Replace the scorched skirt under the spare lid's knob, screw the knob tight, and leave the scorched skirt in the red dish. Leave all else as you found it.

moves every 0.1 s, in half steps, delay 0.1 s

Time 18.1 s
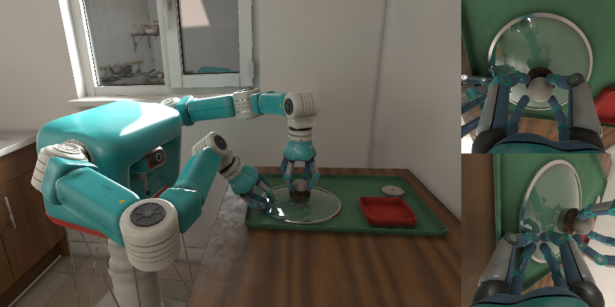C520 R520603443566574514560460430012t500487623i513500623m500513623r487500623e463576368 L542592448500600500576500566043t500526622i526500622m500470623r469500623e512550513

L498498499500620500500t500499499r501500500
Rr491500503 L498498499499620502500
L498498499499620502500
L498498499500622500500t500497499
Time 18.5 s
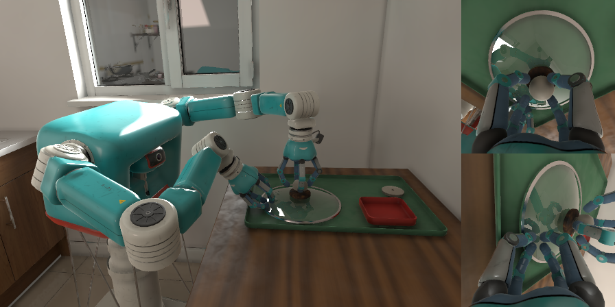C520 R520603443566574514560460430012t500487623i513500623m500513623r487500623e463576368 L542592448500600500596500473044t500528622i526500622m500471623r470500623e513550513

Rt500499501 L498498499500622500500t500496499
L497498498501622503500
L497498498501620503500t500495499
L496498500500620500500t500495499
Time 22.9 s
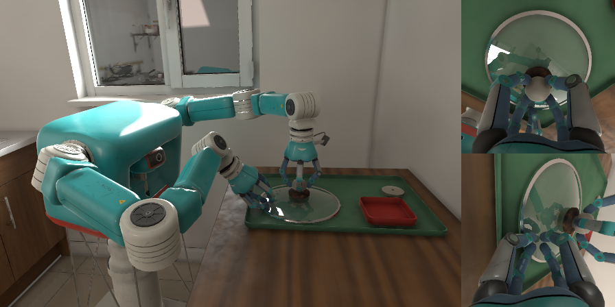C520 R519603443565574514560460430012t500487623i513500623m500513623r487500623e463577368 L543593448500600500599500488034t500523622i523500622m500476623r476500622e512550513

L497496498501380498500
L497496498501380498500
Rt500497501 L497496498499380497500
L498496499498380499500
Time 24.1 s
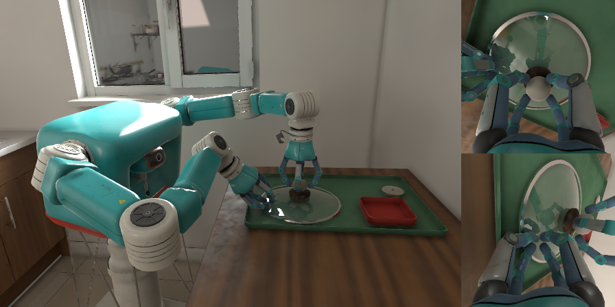C520 R520603443566574514560460430013t500487623i513500623m500513623r487500623e463576368 L543592447500600500548500588042t500527623i527500622m500472623r472500623e512549512

L499498502499620502500t500502500m500498500r498500500
L499498502500620500500t500502500i502500500
L500498500500620500500i502500500
L500498500499618502500t500501501i502500501
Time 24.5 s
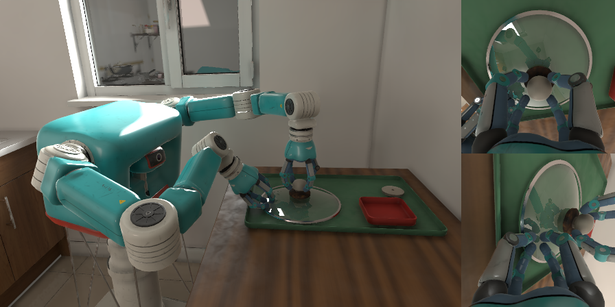C520 R520603443566574514560460430012t500487623i513500623m500513623r487500623e463577368 L543592448500600500596500529046t500529623i529500622m500470623r470500623e512550513

L498498499501618503500i501500501
L500498500500620500500t500501500
L500498500500620500500
Rt500498500 L499498502500620500500
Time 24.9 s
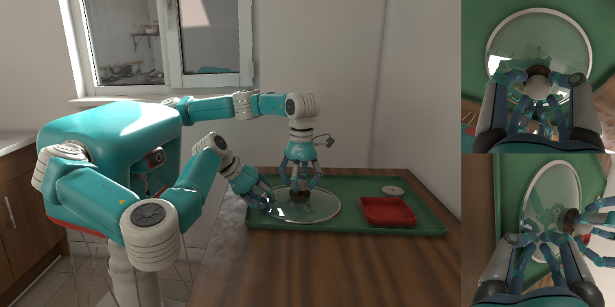C520 R520603443566574514560460430012t500487623i513500623m500513623r487500623e463577368 L543593447500600500583500445047t500530623i531500623m500470623r470500623e512550512

L498498499499620502500
Rr492500503 L500496500499620502500
Rt500499501 L500498500500620500500
Rr491500504 L499498502500620500500
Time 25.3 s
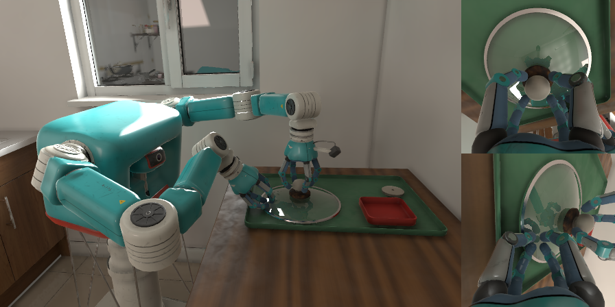C520 R520603443566574514560460430013t500486623i513500623m500513623r487500623e463577368 L543593447500600500500500400048t500531623i531500623m500470623r470500623e512550512

Rt500501500i496500499m500497499r501500500 L499498502499620502500
Rt500505497i491500495m500492496r508500496 L500496500499620502500
Rt500506497i490500495m500491496r510500495 L500498500500620500500
Rt500503498i495500497m500495497r506500497 L498498499500620500500
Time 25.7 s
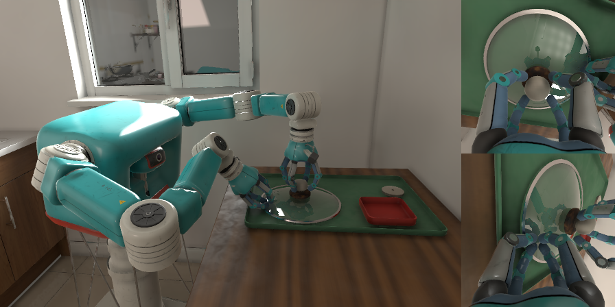C520 R520604443565575514560460430005t500490621i508500621m500509621r491500621e463577368 L543593448500600500430500429048t500531623i531500623m500470623r470500623e512551512

Rt500496503i506500503m500505503r495500503 L499496502502620501500
Rt500495504r494500503 L499496502501620503500
Rr495500502 L497498501499620502500
Rt500494503r496500502 L498498499499620502500
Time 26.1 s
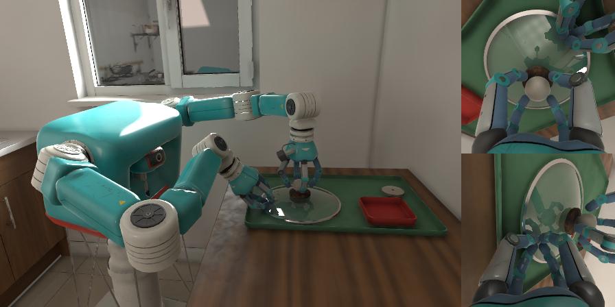C520 R520604443565574514560460430008t500490622i512500623m500512623r490500622e463577368 L543593448500600500400500509048t500531623i531500623m500470623r470500623e512551512

Rm500501500r496500501 L500498500500616500500t500497500i496500500m500504500r503500500
Rt500493503r495500502 L500498500500600500500t500496500i495500500m500505500r504500500
Rt500493503 L499498502500578500500t500496500i495500500
Rt500492503r495500502 L499498502500544500500t500496500i495500500m500505500r504500500
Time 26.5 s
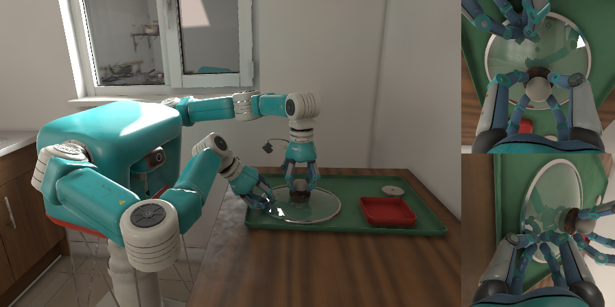C520 R520603443565574514560460430010t500490622i513500623m500513623r489500622e463577368 L543593447500600500436500577042t500528623i527500623m500473623r472500623e512551512

Rr494500502 Lt500496500i495500500m500505500r504500500
Rt500492503 Lt500496500m500501500r499500500
Rt500492503 Lt500498499i495500498m500505498r504500499
Rt500492503r494500502 Lt500492497i486500494m500515494r514500495
Rt500491503 Lt500486494i479500489m500523489r522500490
Rr494500503 Lt500489495i483500492m500518492r517500492
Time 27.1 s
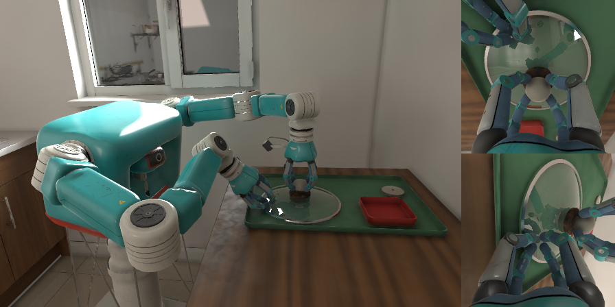C520 R520603443566574514560460430011t500488622i513500623m500513623r488500622e463577368 L543593448500600500446500584036t500524623i523500623m500475623r474500623e512551512

Rr493500503 L500500500r517500493
Rt500492504
Li483500492m500518492r517500493
Lt500488495i480500491m500520491r519500492
Lt500487494r520500491
L499498502500484500500t500486494i478500490m500522490r522500490
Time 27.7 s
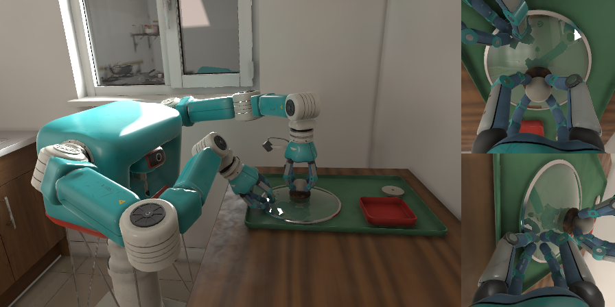C520 R520603443566574514560460430013t500487623i513500623m500513623r487500623e463577368 L543593448500600500446500584034t500524622i523500623m500476623r475500622e512551512

L499498502500456500500t500485493i477500488m500523488r523500489
L500498500500426500500
L500498500500400500500
L499498502501386498500
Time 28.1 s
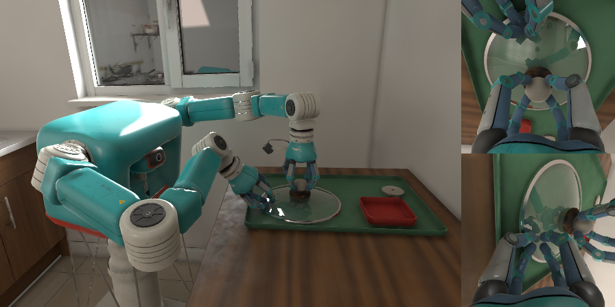C520 R520603443566574514560460430013t500487623i513500623m500513623r487500623e463577368 L543593447500600500423500564034t500523622i523500622m500476622r476500622e512551512

L499498502501380498500e501506498
L499498502500380500500
L499498502498380499500
L498498499501380498500
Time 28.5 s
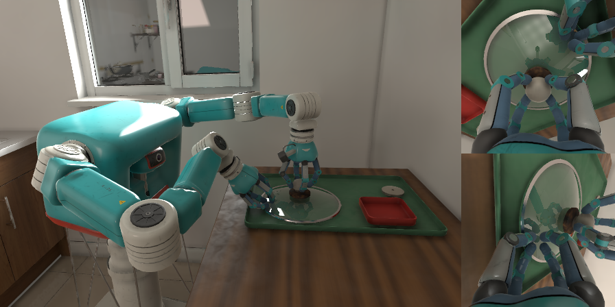C520 R520603443566574514560460430013t500487623i513500623m500513623r487500623e463577368 L543593448500600500404500473034t500523622i523500622m500476622r476500622e512551512

L498498499501380498500
L498498499501380498500
Rt500493502 L497498501498382499500
L497498501499380497500
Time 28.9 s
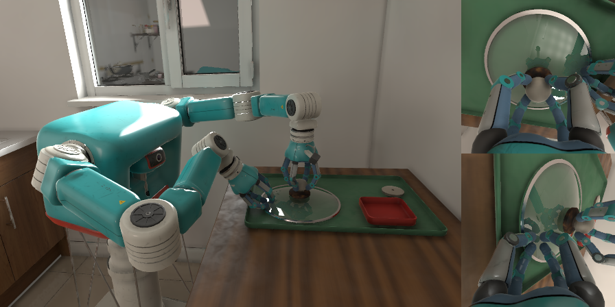C520 R520603443566574514560460430013t500486623i513500623m500513623r486500623e463577368 L543593448500600500450500414034t500523622i523500622m500476622r476500622e512551512

L498498499501380498500
L498498499500380500500
L498498499500380500500
Rr495500502 L498498499501380498500
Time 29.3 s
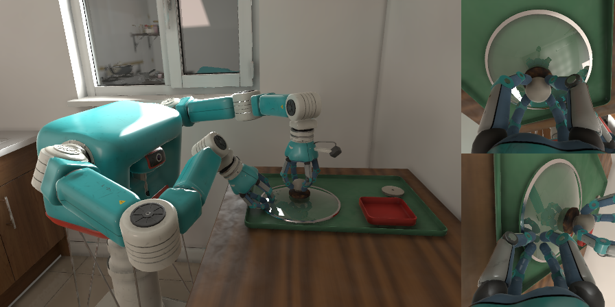C520 R519603443566574514560460430014t500486623i513500623m500513623r487500623e463577368 L543593448500600500544500410033t500523622i523500622m500476622r476500622e512551512

Rt500495503 L497498498501378498500
L498498499499380497500
L498498499501380498500
Rt500495502 L498498499500382500500
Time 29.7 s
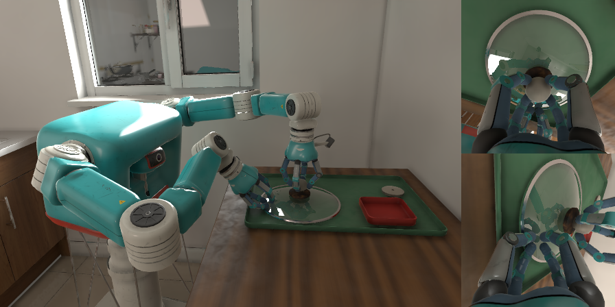C520 R519603443566574514560460430013t500486623i513500623m500513623r486500623e463577368 L543593448500600500595500468034t500523622i523500622m500476622r476500622e512550513

L498498499500380500500
L498498499501380498500
L498498499501380498500e499506497
Rr496500502 L498498499501380498500
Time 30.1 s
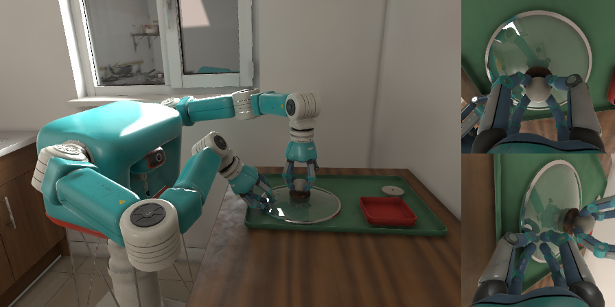C520 R519603443566574514560460430013t500486623i513500623m500513623r486500623e463577368 L543593448500600500585500552034t500523622i523500622m500476622r476500622e512550512

Rt500496502 L498498499500378500500
L500498500500390500500t500492497i488500495m500512495r512500495
L499498502500408500500t500499500i499500500m500500501r501500500
L499498502501454498500t500502500i501500500m500499500r499500500
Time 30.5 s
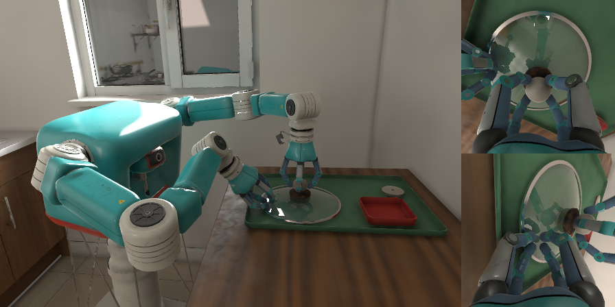C520 R520603443566574514560460430013t500486623i513500623m500513623r486500623e463576368 L543593448500600500509500600034t500524622i523500623m500476622r475500622e512550512

L500498500500514500500t500503500i503500500m500498500r498500500
Rt500496501 L500498500500566500500t500504500i503500500m500497500r497500500
L499498502499600502500i503500500m500497500
Rt500497501 L499498502499616502500i504500500m500497500
